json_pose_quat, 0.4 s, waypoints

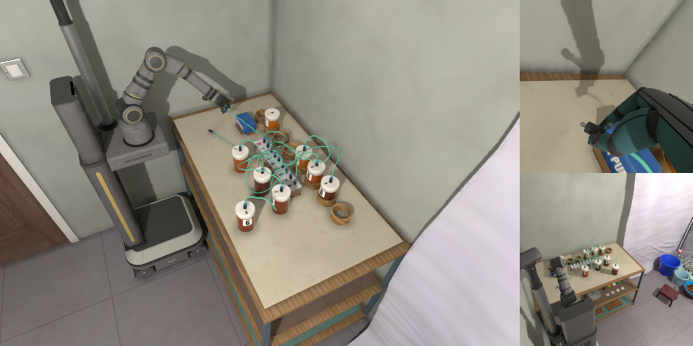R 522 37 125, -6 21 -97, 85 52 6, 1, tips 16 30 105, 13 50 107, 5 37 53. Base. Camera 58 -1353 1187, 30 61 -73, 90 -43 0
{"arm": {"position": [0.522, 0.037, 0.125], "rotation": [0.079, -0.482, -0.869, -0.080], "gripper": 0.001, "thumb": [0.016, 0.030, 0.105], "index": [0.013, 0.050, 0.107], "middle": [0.005, 0.037, 0.053]}, "base": [0.000, 0.000, 0.000]}

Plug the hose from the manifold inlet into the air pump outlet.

{"arm": {"position": [0.549, 0.030, 0.137], "rotation": [-0.064, -0.445, -0.893, -0.002], "gripper": 0.000, "thumb": [0.015, 0.040, 0.102], "index": [0.016, 0.037, 0.103]}, "base": [0.001, 0.000, 0.000]}
